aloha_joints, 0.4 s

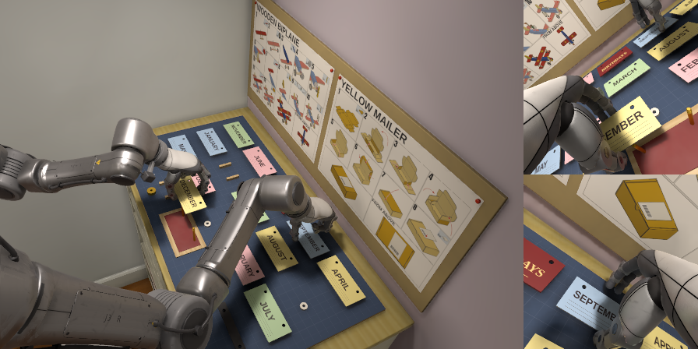R joints 32 11 -29 73 0 -68 46, 738 -160 44, 0 0 -100, 99 -16 0, 66, tips 12 10 134, 25 92 136, 7 93 135, -11 43 71. L joints 9 12 -38 116 -5 -84 35, 524 89 80, 0 0 -100, -99 15 0, 55, tips 13 -15 134, 26 -87 135, 7 -86 136, -11 -43 70. Torso joints 897. Base. Camera 223 -576 868, 45 55 -70, 81 -58 7
[0.161, 0.214, -0.672, 2.020, -0.096, -1.462, 0.612, 0.53, 0.013, -0.015, 0.134, 0.026, -0.087, 0.135, 0.007, -0.086, 0.136, -0.011, -0.043, 0.070, 0.565, 0.196, -0.503, 1.273, -0.006, -1.179, 0.800, 0.64, 0.012, 0.010, 0.134, 0.025, 0.092, 0.136, 0.007, 0.093, 0.135, -0.011, 0.043, 0.071, 0.897, 0.000, 0.000, 0.000]

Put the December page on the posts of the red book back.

[0.167, 0.228, -0.860, 2.054, -0.168, -1.514, 0.777, 0.51, 0.013, -0.017, 0.134, 0.026, -0.087, 0.135, 0.007, -0.085, 0.135, -0.011, -0.043, 0.070, 0.567, 0.196, -0.503, 1.271, -0.005, -1.178, 0.801, 0.64, 0.012, 0.010, 0.134, 0.025, 0.092, 0.136, 0.007, 0.093, 0.135, -0.011, 0.043, 0.071, 0.897, 0.000, 0.000, 0.000]
